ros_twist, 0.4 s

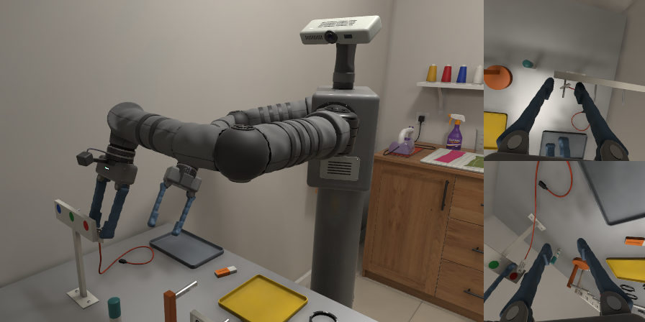R 473 323 140, 17 58 -80, -74 -45 -49, 56. L 549 498 208, 20 28 -94, 88 -46 5, 46. Camera 49 1190 593, 22 -94 -27, -97 -24 1

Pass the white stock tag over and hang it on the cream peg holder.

right_twist: {linear: {x: 0.000, y: 0.000, z: 0.000}, angular: {x: 0.00, y: 0.00, z: 0.00}}
right_gripper: {position: 0.056}
left_twist: {linear: {x: -0.059, y: -0.067, z: 0.069}, angular: {x: -0.01, y: -0.09, z: -0.01}}
left_gripper: {position: 0.046}
